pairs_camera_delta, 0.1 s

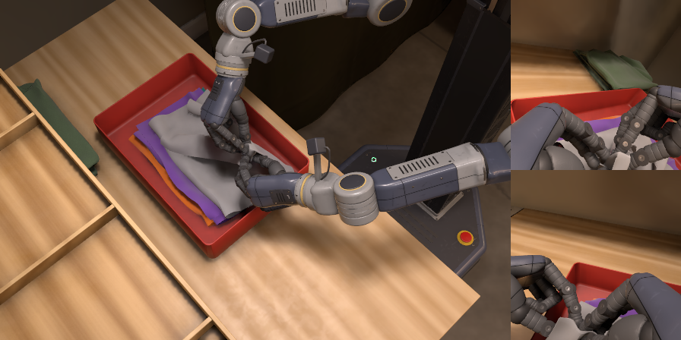R -25 -47 1088, 41 73 55, -76 60 -23, 0, tips 16 39 126, 25 51 126, 7 52 126, -10 43 56, -22 42 51. L -5 -15 1082, -29 -47 83, 91 -42 9, 5, tips 15 -37 125, 23 -56 126, 6 -57 125, -10 -40 66, -21 -39 60. Base. Camera 1079, -4 -47 -88

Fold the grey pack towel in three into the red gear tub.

R: position x=+0 y=+0 z=+0 thumb thumb_x=+6 thumb_y=+48 thumb_z=-29 index index_x=-9 index_y=-24 index_z=-12 middle middle_x=-3 middle_y=-23 middle_z=-15 | L: position x=+3 y=-1 z=+0 rotation rx=-0.1 ry=-0.1 rz=+0.1 grip=-5 thumb thumb_x=+0 thumb_y=-5 thumb_z=+0 index index_x=+0 index_y=+6 index_z=+0 middle middle_x=+0 middle_y=+5 middle_z=+0 ring ring_x=+0 ring_y=+0 ring_z=+0 little little_x=+0 little_y=+0 little_z=+0
